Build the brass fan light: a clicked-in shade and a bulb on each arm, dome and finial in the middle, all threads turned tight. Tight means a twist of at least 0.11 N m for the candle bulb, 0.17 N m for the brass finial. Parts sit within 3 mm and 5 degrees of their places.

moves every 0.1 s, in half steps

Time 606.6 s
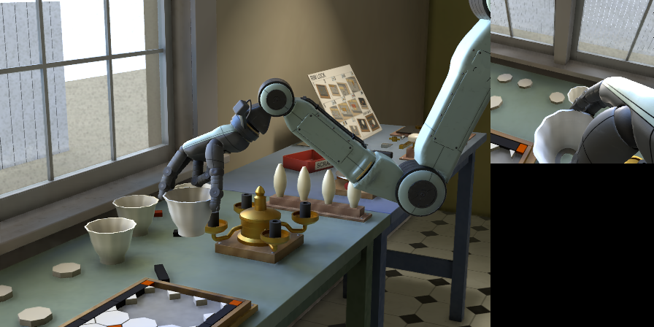C514 R474598602477589461413500550094t519498650i531615650m508607650r486552567e588597611

R598476541502478497500
R598478541502478497500
R598478541502478497500
R598484541505478496500
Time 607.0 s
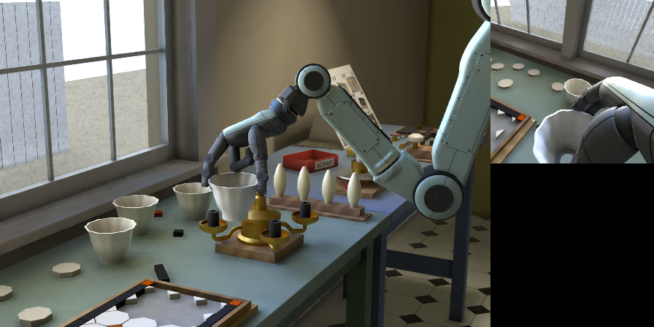C514 R496593610484590459406500535094t519498650i531615650m508607650r486552567e598601614

R596492540505478496500
R579508533502480497500
R549526520501486498500t503548499i498471501m500475496
R522530510501492498500
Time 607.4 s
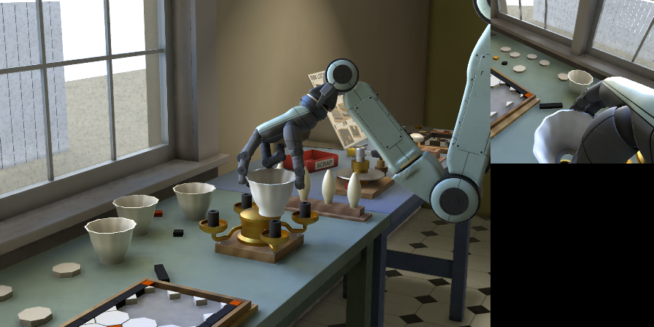C514 R513595617490591460403499522094t519498650i531615650m508607650r486552567e609603615

R508518503
R502504501499500497500
hold
hold
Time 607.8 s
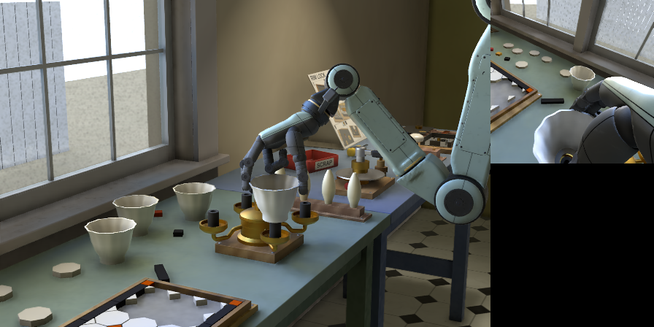C514 R514597618492591460402501521094t519498650i531615650m508607650r486552567e610603615

R500506500501500498500
R498514499
R499522497
R500526500
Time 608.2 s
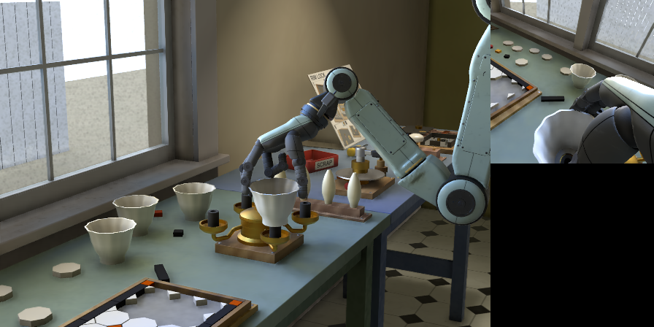C514 R514600617493591460402501521094t519498650i531615650m508607650r486552567e611603614

R502524501
R502520501
hold
R500502500
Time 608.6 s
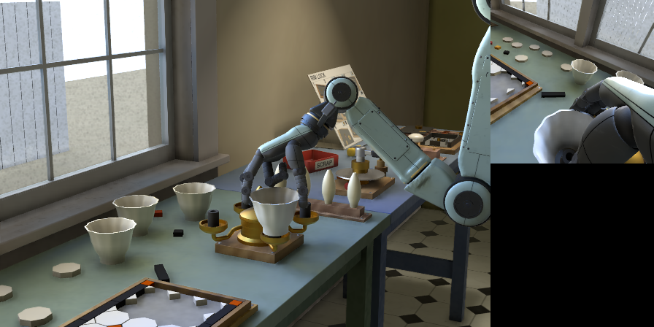C514 R514605617493591460402501521094t519498650i531615650m508607650r486552567e614603613

R500500500502500501500
Rt504547500i498470501m499475496
hold
hold
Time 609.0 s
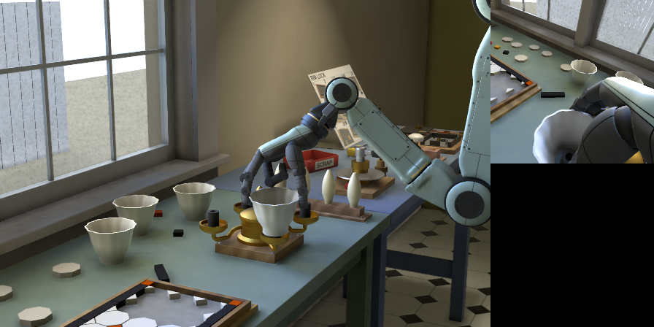C514 R514605617492592461402501521094t520497650i531615650m508606650r486552567e615603613

R502500501
R502502504500502500500
R502504501
R501504498
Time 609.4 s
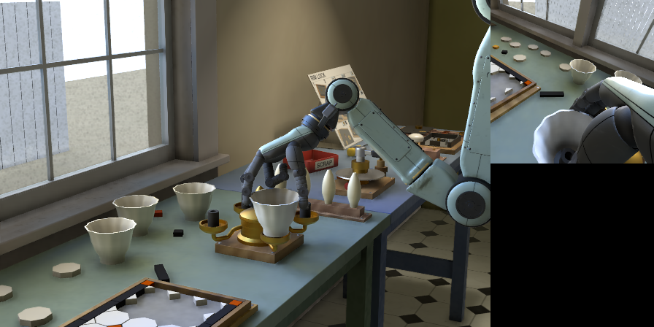C514 R514605618492592461402501522095t520496650i531614650m508606650r486552567e615604613

R499504497497500501500
R499504497494500501500t502548500
R501506506492500502500
R502510511488500504500
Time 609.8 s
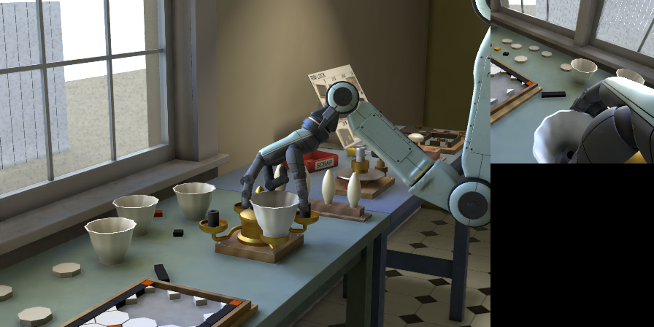C514 R514606617491591458402501522095t520496650i531614650m508606650r486552567e617604612

R503518509491500503500
R502524504
R502532501499500497500
R501540498t500553498i498473500m499477495
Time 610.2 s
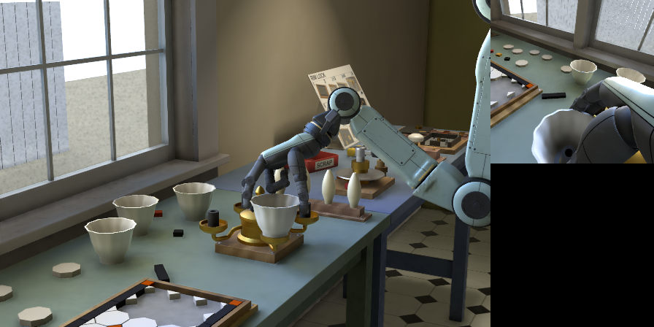C514 R515608619489588453402499522094t523497650i532614650m509606650r486552567e618604612

R499544497
R501546496
R501546496
R501544496
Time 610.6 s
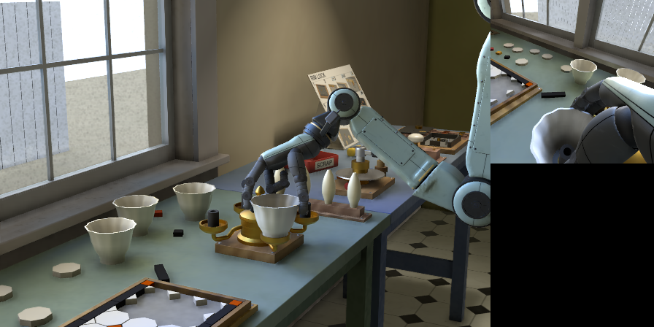C514 R515609620489589455402499521093t526497650i532614650m509605649r486551567e618604612

R499530494
R500514493
R500502493
R501494496
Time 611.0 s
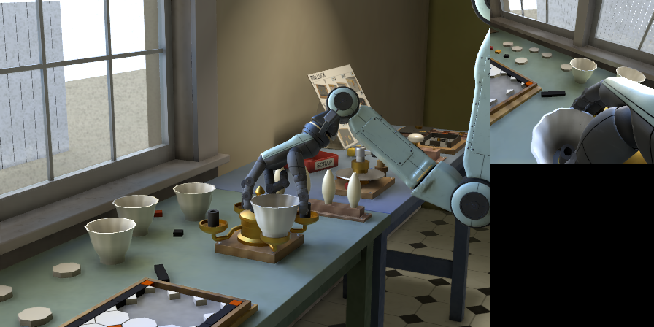C514 R515608619490589455402500522093t524497650i531614650m508605649r487552567e618604612

R501492496t499552498i498474501
R499492497
hold
Rt503552498
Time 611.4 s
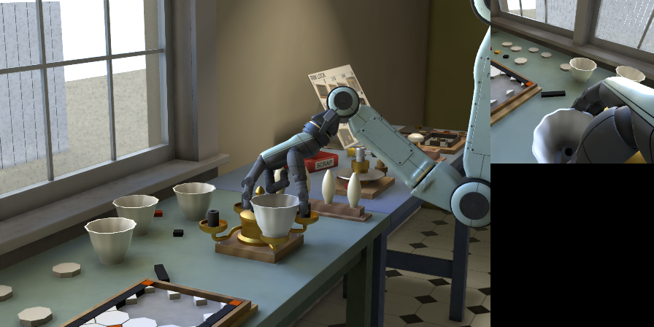C514 R515608619490588454403501522093t522498650i530614650m507606649r487552567e618604612

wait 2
R500496500t501526502i499487501m500488498
R501498498t499500500i500499500m500499500
Rt500499500i500501500m500501500
hold
Rt500501501i500500501
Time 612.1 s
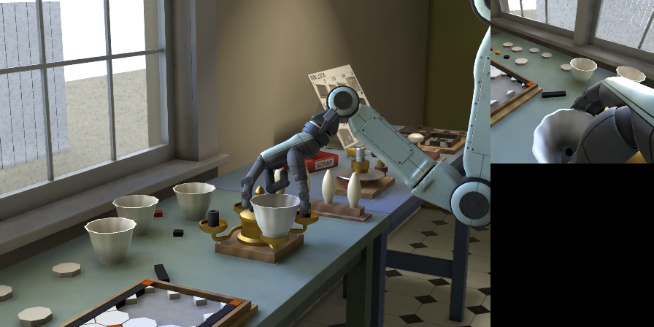C514 R515608619490588454402501522100t522494649i530617649m507608650r487552567e618604612

Rt500501500m500501500
R500500500t501498499i500503500m500504500r500500501
Rt499496499i501507499m501513500r500499503
Rt498494498i501508499m501516500r500497509
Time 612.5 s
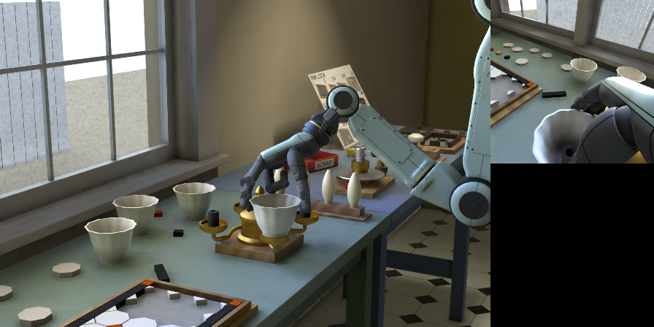C514 R515608619490588454402501522112t521490648i530624649m507618650r487551569e617604612

Ri501504500m501512500r500496510
Rr500499511
Rm500501500r500500508
Rr500501503
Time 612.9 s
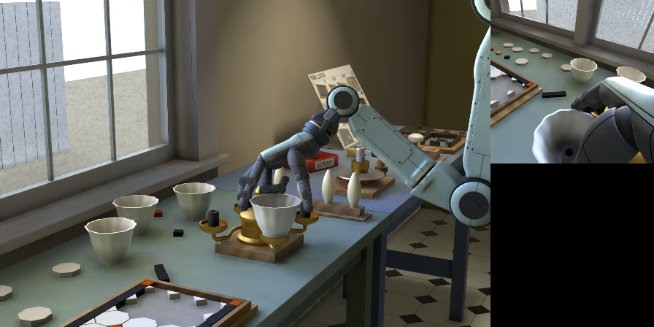C514 R515608619490588454402501522115t520488647i531626649m508626650r487548582e618604612

R500498500
R501490506r500500499
R501476513r500500499
R504462519r500500498
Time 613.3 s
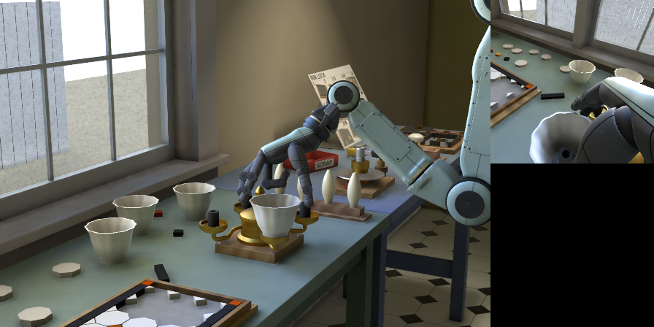C514 R515604621490588454402501522115t520487647i531626649m508626650r487548581e616604613

R505454525
R504460522
R502472516
R501486506
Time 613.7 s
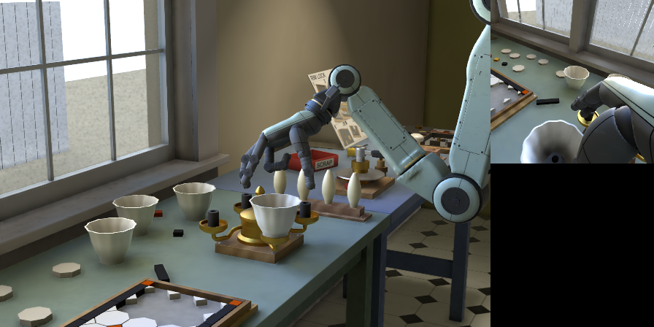C514 R516597625490588454402501522115t520487647i531626649m508626650r487549580e610603617

hold
hold
hold
R470500502500512500500
R438498502499524502500
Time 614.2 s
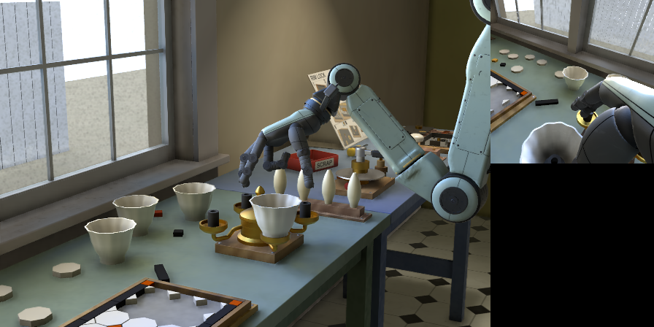C514 R513596625489588454403501525115t520487647i531625649m508626650r487549580e609603617

R417502502499530502500
R407506503500534500500
R404508504500536500500
R404506504501536503500
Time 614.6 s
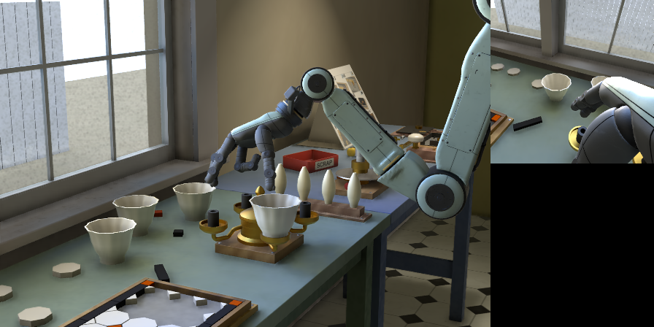C514 R494597626479588457412502548115t520487647i531625649m508626650r487549580e600601618

R405506502501536503500
R405506502501536503500
R404506504501538503500
R402508502501538503500
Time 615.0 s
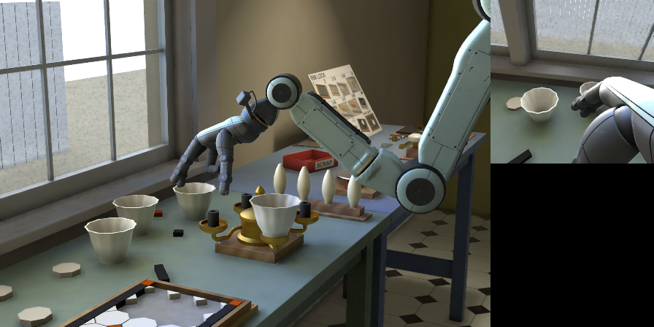C514 R473599627467587464428502569115t520487647i531625649m508626650r487549580e587597616

R403510501501536503500
R403512501502536504500
R405516499503538502500
R407522499502536501500
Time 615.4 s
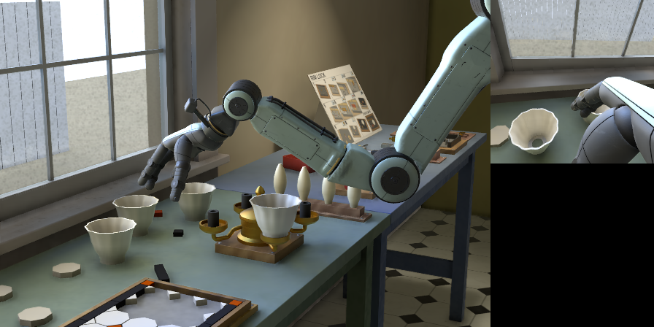C514 R451602628458587474449501586115t520487647i531626649m508626650r487549580e572590613

R416528497501534503500
R428534496501532503500
R445536492501524503500
R461536493502518501500
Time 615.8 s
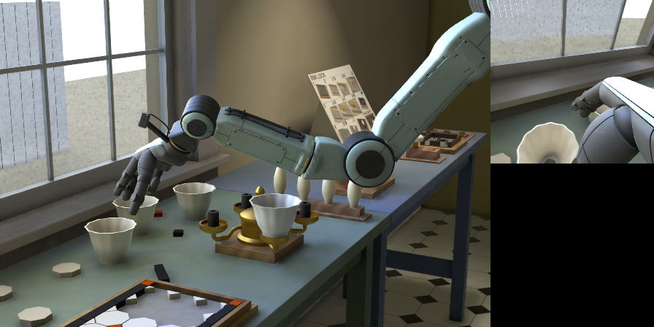C514 R435609627453587484469501595115t520487647i531626649m508626650r487549580e559581609

R481526497502510501500
R494510498
hold
hold
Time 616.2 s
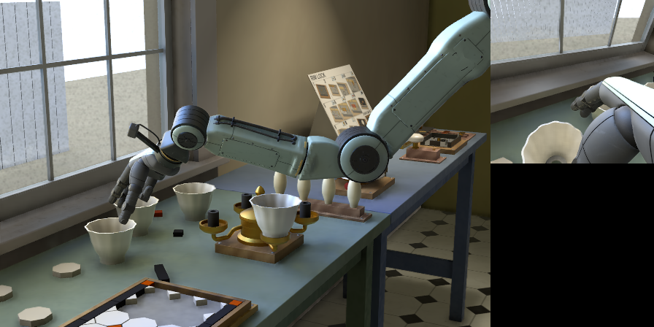C514 R432612627452587487473500596115t520487647i531625649m508626650r487549580e557579608

R491516496500502500500
R481534492
R478538493
R482534495
